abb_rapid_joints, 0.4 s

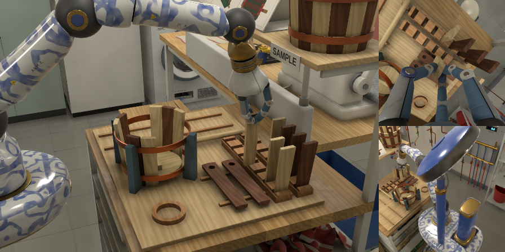R joints 20 41 5 62 9 64 63, 676 -135 1084, 27 13 -95, 15 -98 -9, 6, tips 0 -18 147, 5 4 145, -6 4 145. Torso joints 573. Base. Camera 171 -1031 1565, 31 84 -44, 93 -36 -2
MoveAbsJ [19.6,41.1,4.9,62.3,9.1,63.6,62.7], vmax, fine, tool0;
g_MoveTo 5.5;
Set_thumb [0.0,-17.8,146.5];
Set_index [5.3,4.4,145.1];
Set_middle [-6.1,4.4,145.2];
Set_torso [572.9];
Set_base [0.0,0.0,0.0];

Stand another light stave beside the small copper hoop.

MoveAbsJ [24.0,31.2,14.1,69.4,8.3,74.0,36.9], vmax, fine, tool0;
g_MoveTo 0.0;
Set_thumb [0.0,-0.7,137.5];
Set_index [-8.8,-8.4,134.1];
Set_middle [8.9,-7.4,133.3];
Set_base [0.0,0.1,0.0];
